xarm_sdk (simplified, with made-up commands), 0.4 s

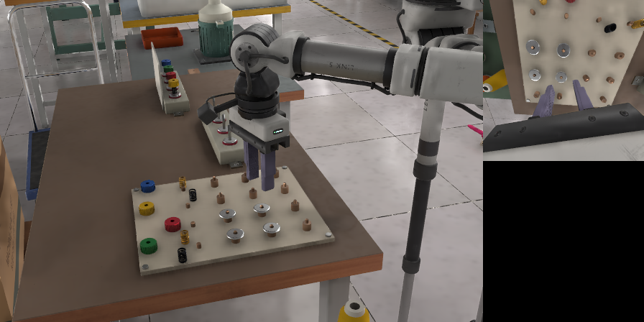R 643 148 73, 0 0 -100, 29 -96 0, 36. Base. Camera 862 936 527, -21 -86 -46, -97 25 -4
arm.set_servo_cartesian([643.4, 147.8, 72.8, 179.8, 0.2, 16.7])
arm.set_gripper_position(281)
base.move(0.0, 0.0, 0.0)

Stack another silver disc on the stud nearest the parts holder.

arm.set_servo_cartesian([644.4, 153.4, 32.5, 180.0, 0.1, 20.1])
